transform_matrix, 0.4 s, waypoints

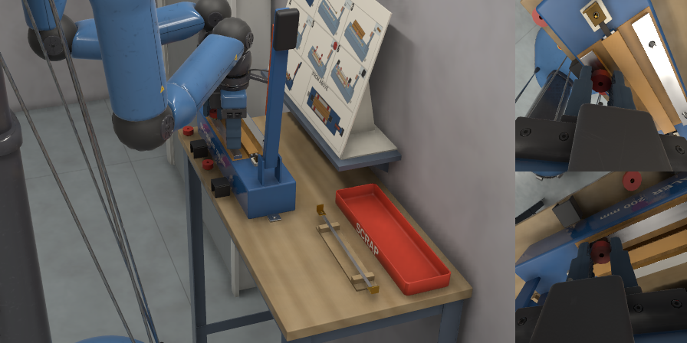R 365 -12 102, 0 0 -100, 42 91 0, 23. L 388 116 102, 0 0 -100, 58 -82 0, 23. Base. Camera -326 -1362 974, 41 74 -53, 88 -48 0
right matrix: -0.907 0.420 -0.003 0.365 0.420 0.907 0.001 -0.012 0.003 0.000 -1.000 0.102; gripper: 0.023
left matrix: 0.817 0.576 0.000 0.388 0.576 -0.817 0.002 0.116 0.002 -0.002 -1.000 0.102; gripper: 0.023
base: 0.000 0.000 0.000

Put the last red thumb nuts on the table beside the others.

right matrix: -0.829 0.559 -0.001 0.363 0.559 0.829 0.003 -0.011 0.002 0.002 -1.000 0.120; gripper: 0.013
left matrix: 0.881 0.474 0.003 0.383 0.474 -0.881 0.001 0.124 0.003 0.000 -1.000 0.119; gripper: 0.013
